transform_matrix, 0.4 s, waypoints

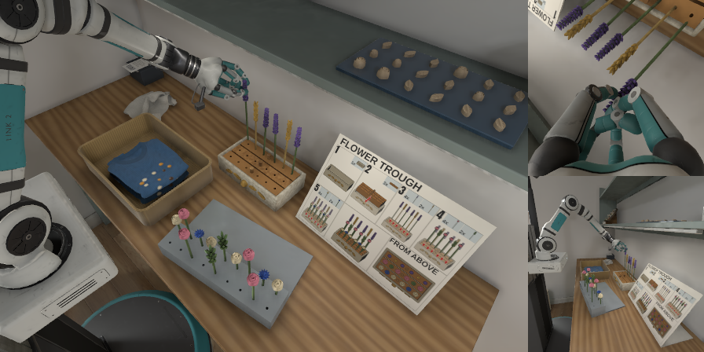R 712 102 298, 70 -49 -51, 59 80 4, 19, tips 0 -9 146, -11 3 116, 13 19 146, -12 18 146, 21 7 90. Base. Camera 181 -519 847, 46 46 -76, 72 -70 2
matrix: -0.393 0.592 0.703 0.712 0.331 0.805 -0.493 0.102 -0.858 0.039 -0.513 0.298; gripper: 0.019; thumb: 0.000 -0.009 0.146; index: -0.011 0.003 0.116; middle: 0.013 0.019 0.146; ring: -0.012 0.018 0.146; little: 0.021 0.007 0.090
base: 0.000 0.000 0.000

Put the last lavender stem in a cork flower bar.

matrix: -0.393 0.592 0.703 0.709 0.331 0.805 -0.493 0.100 -0.858 0.039 -0.513 0.290; gripper: 0.005; thumb: 0.000 -0.001 0.141; index: -0.012 0.004 0.112; middle: 0.011 0.014 0.144; ring: -0.010 0.013 0.143; little: 0.020 0.007 0.094
base: -0.001 -0.001 0.000
